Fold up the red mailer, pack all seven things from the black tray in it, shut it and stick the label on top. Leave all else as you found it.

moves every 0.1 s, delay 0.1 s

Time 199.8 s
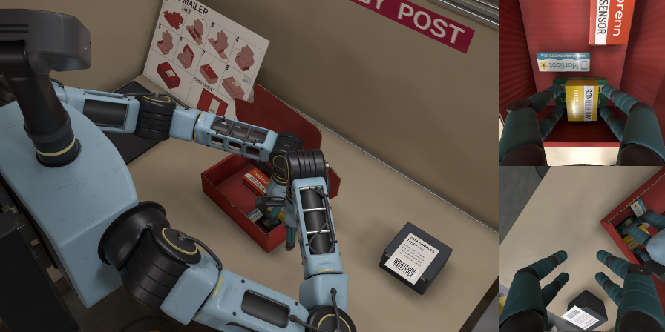C549 R526740403500600500499500600040t518472631i519528631m481528631r481472631e527702329 L521769440500600500576500565055t518536631i519465631m481465631r481535631e447702457

L497462501t500501500i500498500m500498500r500502500
L483462508500495500500
L464467517500488501500t500503500i500496500m500497500r500504500
L442479528499481501500t500504500i500496500m500496500r500504500e455512551
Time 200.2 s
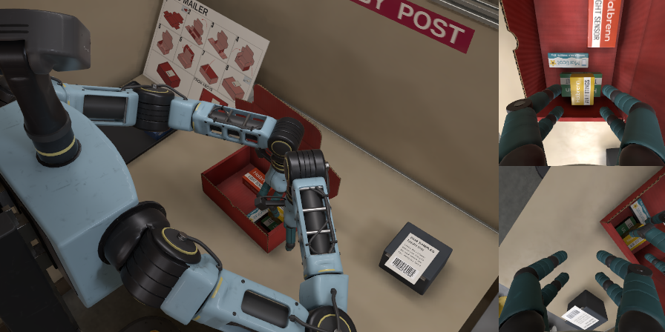C549 R526740403500600500499500600040t518472631i519528631m481528631r481472631e527702329 L520756441501600500575499566056t518536631i519464631m481464631r481536631e446700462

L427491536499476501500
L418499540499473501500t500505500i500495500m500495500r500505500
L415502540499472502500
L415503540500471502500t500505500i500494500m500495500r500505500
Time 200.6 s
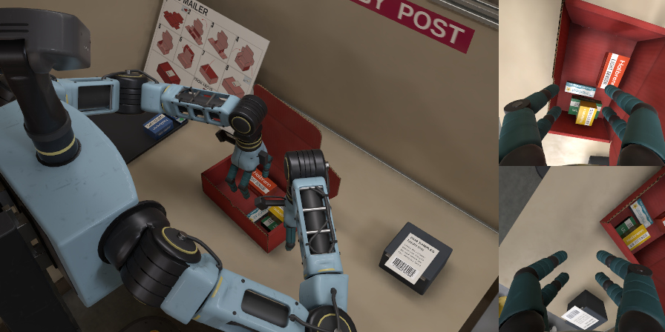C549 R526740403500600500499500600040t518472631i519528631m481528631r481472631e527702329 L498751452502600500555499584064t518540631i519460631m481460631r481540631e426706481

L416503540500471502500i500496500m500496500r500504500
L416503540500472502500t500505500i500494500m500494500r500506500
L416502540499472502500i500496500
L416502540499472502500t500506500i500494500m500494500r500506500
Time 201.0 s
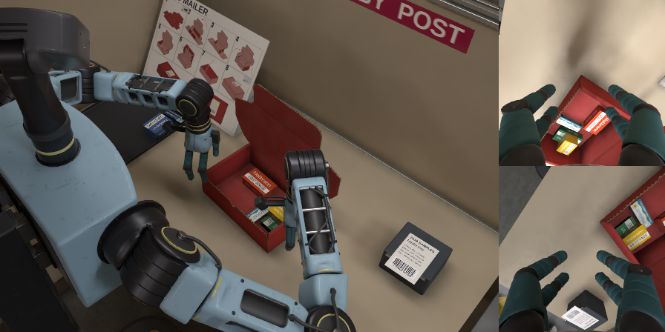C549 R526740403500600500499500600040t518472631i519528631m481528631r481472631e527702329 L469752467502600501523499597075t518546632i519455631m481455631r481545631e396707492

L416502540499471502500
L416502540500471502500t500506500i500494500m500494500r500506500
L416502539500472502500
L416502539500472502500t500505500i500494500m500494500r500506500
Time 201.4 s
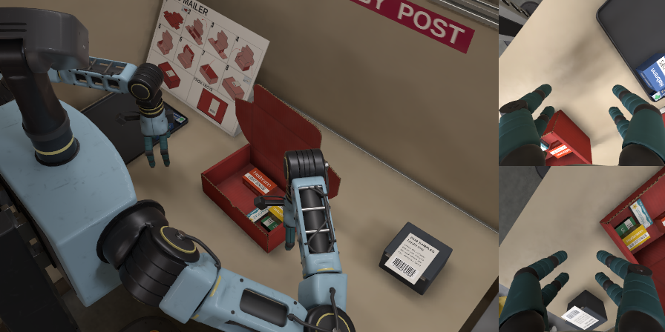C549 R526740404500600500499500600040t518472631i519528631m481528631r481472631e527702329 L439753482501600500488500599087t518552632i519449631m481449631r481551631e363691493

L417501539500472501500t500504500m500495500r500505500
L417500540500472501500t500505500i500494500m500494500r500506500e470420466
L418499540500472501500t500504500m500495500
L418500540500472501500t500505500i500495500m500495500r500505500
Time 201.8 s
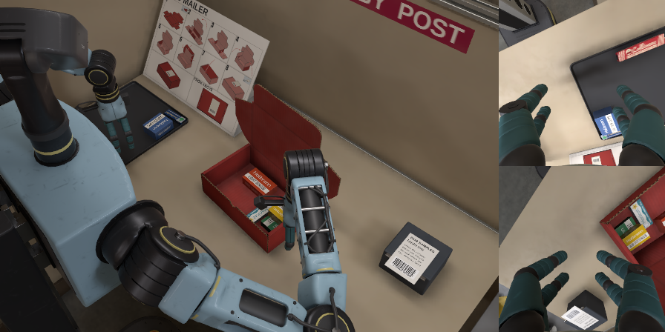C549 R526740404500600500499500600040t518472631i519528631m481528631r481472631e527702329 L410754496500600500455500589098t518557632i519443631m481443631r481557631e345659484

L419500539500472501500
L440500529501479500500
L467499515
hold
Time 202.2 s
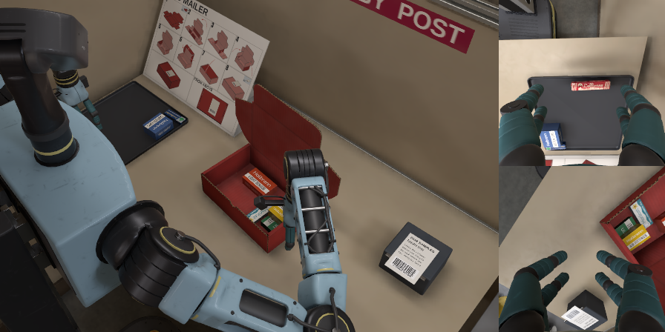C549 R526740404500600500499500600040t518472631i519528631m481528631r481472631e527702329 L383754510501600499428501570108t518562632i519438631m481438631r481562631e341646474

hold
L500499498500500501500
L500501498t500503500i500497500m500497500r500503500
L498518499
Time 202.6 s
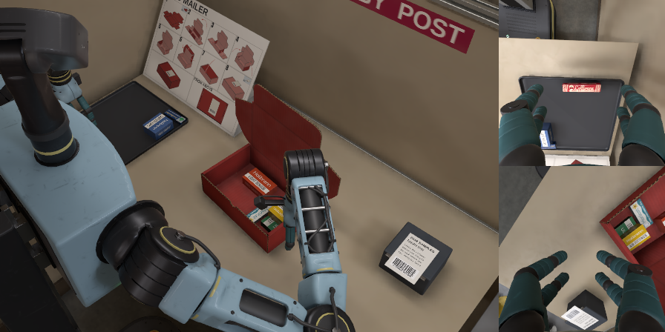C549 R526740404500600500499500600040t518472631i519528631m481528631r481472631e527702329 L380754511500600500426500568109t518563632i519438631m481438631r481562631e341645473

L496539500
L497549500
L498546499
L499535498
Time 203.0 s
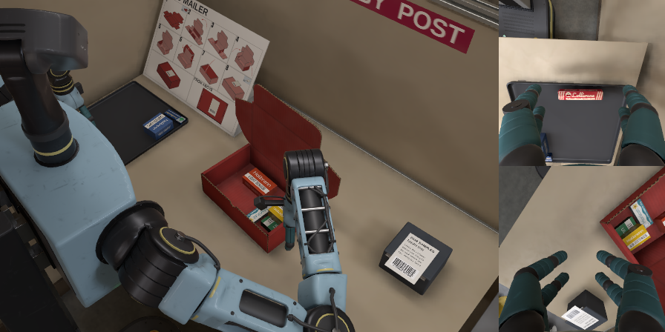C549 R526740403500600500499500600040t518472631i519528631m481528631r481472631e527702329 L379762511500600499426500568112t518566631i519435631m481435631r481565631e342651478

L499525498
L500515498
L500508499
hold
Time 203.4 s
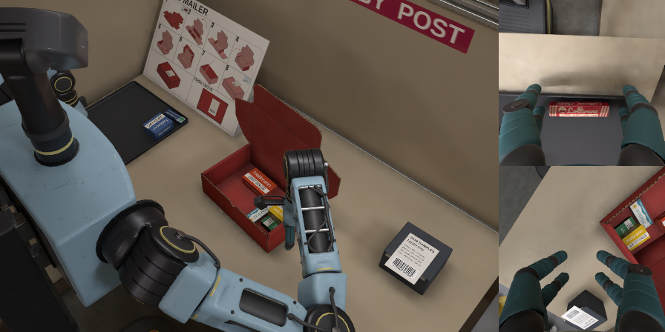C549 R526740404500600500499500600040t518472631i519528631m481528631r481472631e527702329 L379775512500600500426500568112t518566631i519435631m481435631r481566631e344659482

hold
hold
Lt500497500i500503500m500503500r500496500
Lt500488500i500512500m500512500r500488500
Lr500488500
